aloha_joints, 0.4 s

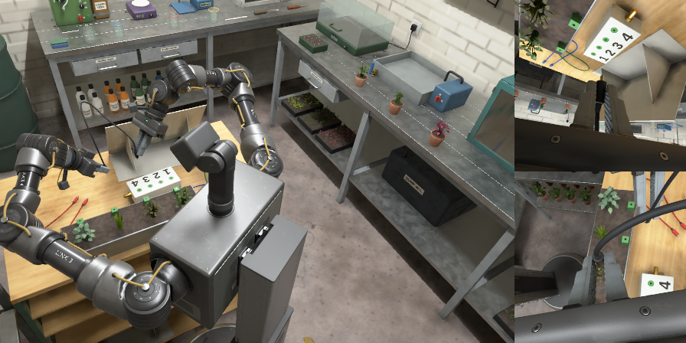R joints 107 45 -74 118 -68 26 96, 471 -136 366, 9 61 -79, 99 -14 0, 12. L joints 94 11 -75 74 -70 22 63, 574 -62 286, -10 -66 -75, 99 -14 -1, 12. Torso joints 798. Base. Camera -319 544 1257, 33 -64 -69, -86 -51 7
[1.643, 0.191, -1.306, 1.289, -1.226, 0.383, 1.096, 0.11, 1.868, 0.793, -1.283, 2.054, -1.193, 0.451, 1.676, 0.11, 0.798, 0.000, 0.000, 0.000]

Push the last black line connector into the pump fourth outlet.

[1.642, 0.196, -1.303, 1.296, -1.226, 0.381, 1.098, 0.00, 1.870, 0.790, -1.283, 2.055, -1.194, 0.449, 1.679, 0.00, 0.798, 0.011, -0.001, -0.152]
